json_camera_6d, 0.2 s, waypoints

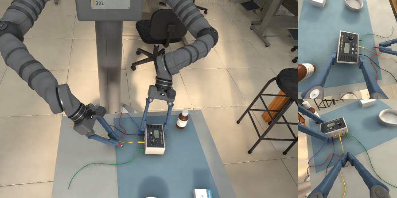R -126 153 824, 58 62 53, -12 71 -69, 0. L 20 113 879, -20 96 18, -97 -18 -14, 71. Camera 743, 11 -69 -72
{"right": {"position": [-0.126, 0.153, 0.824], "rotation": [0.806, -0.337, -0.487, -0.122, 0.709, -0.694], "gripper": 0.000}, "left": {"position": [0.020, 0.113, 0.879], "rotation": [0.101, 0.202, -0.974, -0.974, -0.179, -0.138], "gripper": 0.071}}

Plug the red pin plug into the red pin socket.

{"right": {"position": [-0.126, 0.154, 0.824], "rotation": [0.806, -0.336, -0.486, -0.122, 0.710, -0.694], "gripper": 0.000}, "left": {"position": [0.020, 0.113, 0.879], "rotation": [0.102, 0.204, -0.974, -0.974, -0.178, -0.139], "gripper": 0.061}}
